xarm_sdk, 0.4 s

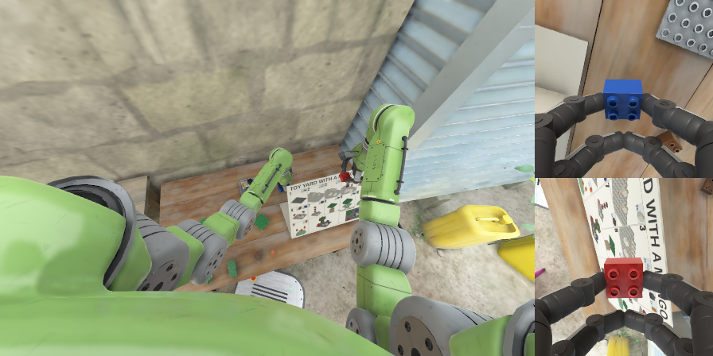R 529 -192 339, 0 0 -100, 93 36 0, 25, tips 18 -20 146, 18 21 146, -18 5 141, -18 -5 141. L 572 50 82, 10 -12 -99, 68 73 -2, 25, tips 19 19 146, 18 -22 146, -18 -5 141, -18 5 141. Base. Camera 100 18 897, 51 13 -85, 25 -97 0
right.set_servo_cartesian([528.9, -192.2, 339.3, -179.9, 0.0, 111.2])
right.set_gripper_position(167)
right.move_thumb(18.4, -19.9, 145.7)
right.move_index(18.4, 20.9, 145.9)
right.move_middle(-18.4, 5.2, 140.7)
right.move_ring(-18.4, -4.8, 140.8)
left.set_servo_cartesian([572.1, 50.2, 82.1, -178.8, 8.8, 137.3])
left.set_gripper_position(167)
left.move_thumb(19.0, 19.1, 145.7)
left.move_index(18.4, -21.7, 145.6)
left.move_middle(-18.4, -4.8, 141.0)
left.move_ring(-18.4, 5.3, 141.0)
base.move(0.0, 0.0, 0.0)

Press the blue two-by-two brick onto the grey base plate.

right.set_servo_cartesian([529.4, -193.2, 338.9, -179.9, 0.0, 111.2])
right.set_gripper_position(66)
right.move_thumb(18.4, 8.4, 131.9)
right.move_index(18.4, -18.1, 124.9)
right.move_middle(-18.4, -16.3, 128.0)
right.move_ring(-18.4, 16.8, 128.1)
left.set_servo_cartesian([554.9, 49.0, 106.2, -179.9, 0.2, 144.1])
left.set_gripper_position(69)
left.move_thumb(18.9, -8.3, 132.8)
left.move_index(18.4, 17.5, 125.6)
left.move_middle(-18.4, 15.9, 128.9)
left.move_ring(-18.4, -15.5, 128.9)
base.move(-0.1, -0.3, 0.0)
